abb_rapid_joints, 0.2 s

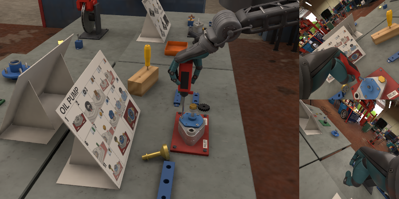R joints -1 72 28 126 72 -89 25, 441 -417 388, 1 0 -100, 100 2 1, 13, tips 17 27 107, 17 67 108, 6 43 74, -10 41 66. L joints 73 104 -86 114 101 -41 -21, 428 483 223, 1 0 -100, -91 41 -1, 36, tips 16 -22 124, 21 -73 126, 4 -73 125, -13 -66 121. Torso joints 428. Base. Camera 713 1297 655, -17 -84 -52, -98 19 1
T_ROB_R: MoveAbsJ [-0.6,71.7,28.0,125.9,72.1,-89.3,25.1], vmax, fine, tool0;
T_ROB_R: g_MoveTo 12.5;
T_ROB_R: Set_thumb [17.2,27.4,106.6];
T_ROB_R: Set_index [17.3,66.5,107.7];
T_ROB_R: Set_middle [6.4,43.3,74.3];
T_ROB_R: Set_ring [-9.9,40.5,65.9];
T_ROB_L: MoveAbsJ [73.2,103.9,-86.4,113.9,101.5,-40.5,-21.0], vmax, fine, tool0;
T_ROB_L: g_MoveTo 35.6;
T_ROB_L: Set_thumb [16.0,-22.2,123.9];
T_ROB_L: Set_index [21.3,-72.8,125.6];
T_ROB_L: Set_middle [4.4,-72.9,124.9];
T_ROB_L: Set_ring [-12.8,-65.8,121.2];
Set_torso [428.1];
Set_base [0.0,0.0,0.0];

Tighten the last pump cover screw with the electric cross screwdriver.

T_ROB_R: MoveAbsJ [-0.5,71.8,28.1,125.9,72.2,-89.4,25.0], vmax, fine, tool0;
T_ROB_L: MoveAbsJ [73.0,103.9,-86.9,114.0,101.4,-39.7,-21.2], vmax, fine, tool0;
T_ROB_L: g_MoveTo 20.3;
T_ROB_L: Set_thumb [19.7,-59.6,109.7];
T_ROB_L: Set_index [21.0,-48.9,118.5];
T_ROB_L: Set_middle [4.9,-59.8,120.7];
T_ROB_L: Set_ring [-12.7,-66.2,121.2];
